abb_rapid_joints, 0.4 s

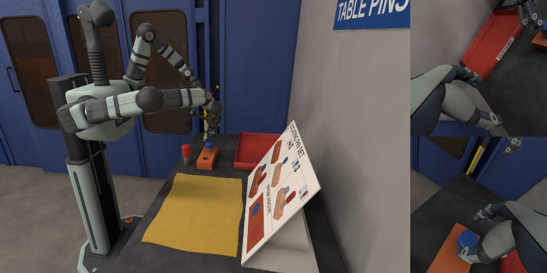R joints 105 4 71 66 42 -42 -85, 492 94 111, -28 0 -96, 13 99 -4, 54, tips 13 6 104, 21 70 105, 6 75 105, -9 35 51. L joints 161 -4 -40 128 -38 -6 -26, 436 317 189, -1 0 -100, -99 13 1, 63, tips 13 -1 105, 20 -77 105, 5 -77 105, -8 -34 55. Torso joints 684. Base. Camera 697 -913 557, -19 90 -40, 98 20 -3
T_ROB_R: MoveAbsJ [104.9,4.1,70.8,66.3,41.5,-41.9,-84.8], vmax, fine, tool0;
T_ROB_R: g_MoveTo 53.7;
T_ROB_R: Set_thumb [12.9,6.4,104.3];
T_ROB_R: Set_index [20.7,70.3,105.4];
T_ROB_R: Set_middle [5.7,75.1,105.2];
T_ROB_R: Set_ring [-8.6,34.8,51.1];
T_ROB_L: MoveAbsJ [161.3,-3.6,-40.3,128.3,-38.4,-5.7,-26.5], vmax, fine, tool0;
T_ROB_L: g_MoveTo 63.4;
T_ROB_L: Set_thumb [12.7,-1.2,104.7];
T_ROB_L: Set_index [19.6,-76.9,104.9];
T_ROB_L: Set_middle [5.3,-77.5,105.2];
T_ROB_L: Set_ring [-8.5,-34.1,55.5];
Set_torso [684.0];
Set_base [0.0,0.0,0.0];

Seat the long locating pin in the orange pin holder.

T_ROB_R: MoveAbsJ [109.2,19.0,75.7,85.1,46.3,-27.2,-72.6], vmax, fine, tool0;
T_ROB_R: g_MoveTo 54.6;
T_ROB_R: Set_thumb [12.8,5.4,104.4];
T_ROB_R: Set_index [19.7,72.5,105.4];
T_ROB_R: Set_middle [5.6,73.6,105.1];
T_ROB_R: Set_ring [-8.6,34.1,55.5];
T_ROB_L: MoveAbsJ [161.8,-7.1,-33.8,131.8,-41.7,-4.7,-31.2], vmax, fine, tool0;
T_ROB_L: g_MoveTo 63.2;
T_ROB_L: Set_thumb [12.8,-1.3,104.1];
T_ROB_L: Set_index [19.5,-76.9,104.9];
T_ROB_L: Set_middle [5.3,-77.7,105.2];
T_ROB_L: Set_ring [-8.5,-34.3,55.6];
Set_torso [683.1];
Set_base [-0.2,0.0,0.0];
